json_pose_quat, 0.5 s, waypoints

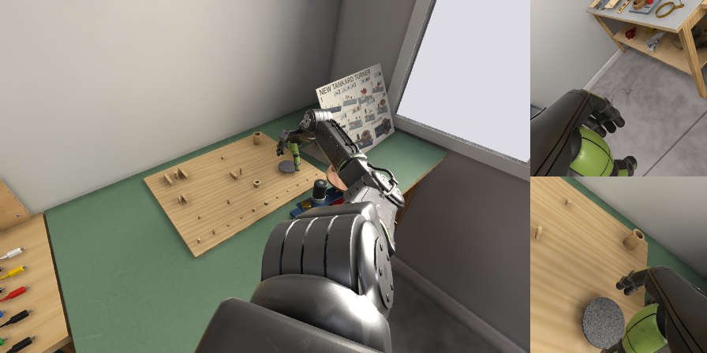R 223 -798 54, -1 -1 -100, 77 -64 0, 90, tips 15 -6 125, 24 100 126, 7 99 125, -10 40 66, -21 39 60. L 221 532 285, 1 1 -100, -71 -71 -1, 41, tips 15 -19 124, 21 -75 125, 4 -75 125, -13 -75 121, -28 -76 109. Base. Head -70 40. Camera 48 -81 592, 26 -72 -64, -94 -34 0
{"right": {"position": [0.223, -0.798, 0.054], "rotation": [0.004, 0.906, 0.424, -0.005], "gripper": 0.090, "thumb": [0.015, -0.006, 0.125], "index": [0.024, 0.100, 0.126], "middle": [0.007, 0.099, 0.125], "ring": [-0.010, 0.040, 0.066], "little": [-0.021, 0.039, 0.060]}, "left": {"position": [0.221, 0.532, 0.285], "rotation": [0.004, -0.924, 0.383, -0.002], "gripper": 0.041, "thumb": [0.015, -0.019, 0.124], "index": [0.021, -0.075, 0.125], "middle": [0.004, -0.075, 0.125], "ring": [-0.013, -0.075, 0.121], "little": [-0.028, -0.076, 0.109]}, "base": [0.000, 0.000, 0.000], "head": [-1.220, 0.698]}

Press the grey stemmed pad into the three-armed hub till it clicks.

{"right": {"position": [0.223, -0.799, 0.034], "gripper": 0.083, "thumb": [0.015, -0.004, 0.125], "index": [0.024, 0.098, 0.126], "middle": [0.007, 0.098, 0.125], "ring": [-0.010, 0.040, 0.065], "little": [-0.021, 0.039, 0.059]}, "left": {"rotation": [0.003, -0.924, 0.383, -0.002], "gripper": 0.040, "ring": [-0.012, -0.075, 0.121], "little": [-0.028, -0.077, 0.109]}}
